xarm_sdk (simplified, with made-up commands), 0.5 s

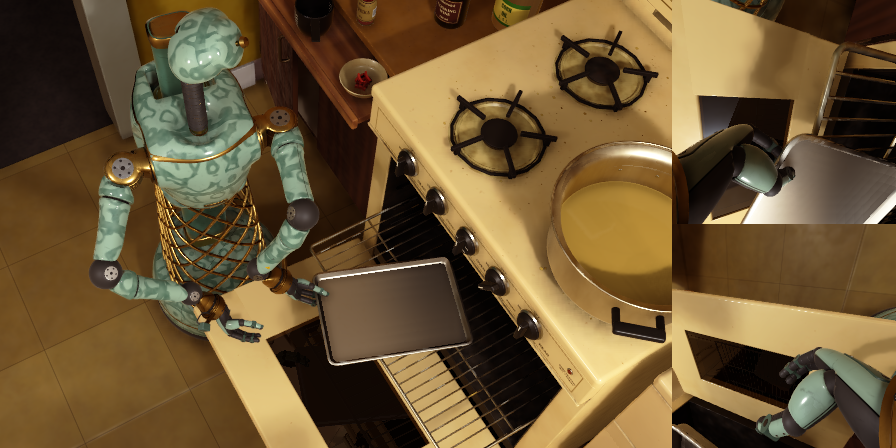R 408 5 180, 51 85 -14, -3 -15 -99, 54, tips 12 6 104, 17 73 105, 4 73 105. L 374 197 197, 45 89 -10, 2 10 99, 0, tips 11 -37 101, 16 -47 104, 1 -48 103. Camera 1214 -192 2097, -46 22 -86, 36 93 4
right.set_servo_cartesian([407.8, 4.6, 179.7, -98.3, -2.9, -30.7])
right.set_gripper_position(573)
right.move_thumb(12.3, 5.9, 104.2)
right.move_index(17.4, 72.7, 105.5)
right.move_middle(3.5, 73.0, 105.1)
left.set_servo_cartesian([374.5, 197.3, 196.6, 95.9, 1.6, 153.1])
left.set_gripper_position(0)
left.move_thumb(11.4, -37.2, 101.1)
left.move_index(15.9, -47.1, 103.7)
left.move_middle(1.0, -47.7, 103.3)

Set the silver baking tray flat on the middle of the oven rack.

right.set_servo_cartesian([349.7, -100.4, 135.7, -101.3, -1.9, -10.6])
right.set_gripper_position(682)
right.move_thumb(12.2, 1.0, 104.2)
right.move_index(17.4, 77.9, 105.5)
right.move_middle(3.5, 77.6, 105.1)
left.set_servo_cartesian([431.8, 217.5, 194.4, 96.0, 0.7, 161.9])
left.move_thumb(13.8, -59.7, 88.0)
left.move_index(16.6, -27.2, 93.6)
left.move_middle(4.7, -33.1, 94.5)
